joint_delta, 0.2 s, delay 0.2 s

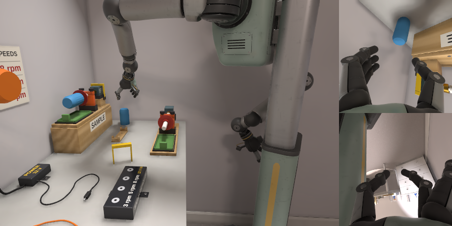R joints -42 15 -29 100 34 -94 86, -41 -223 717, -61 -17 -78, 10 -99 14, 25, tips 0 -22 145, 23 102 129, 0 21 146, -23 101 131. L joints 94 15 -124 78 -24 -12 49, 722 -13 1016, 55 -35 -76, 34 92 -18, 77, tips 0 48 145, 23 -46 147, 0 -47 146, -23 -47 147. Torso joints 875. Base. Camera -167 845 1241, 54 -80 -27, -83 -56 -1

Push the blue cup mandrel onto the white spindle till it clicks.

R499502498503501498501501t500500500i500499501m500501500r500502498 L417420499332505527340501t500500500i500500500m500500500r500499500 T499 B500500500
